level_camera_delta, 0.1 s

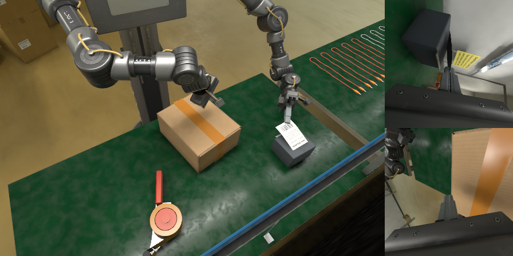R 63 657 649, 31 84 45, -49 55 -68, 0. L 378 769 619, -26 13 -96, -3 -99 -12, 0. Base. Camera 875, -1 79 61, 100 2 0

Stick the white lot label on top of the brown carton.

R500500500500500500501 L499480500500500500499 B500500500
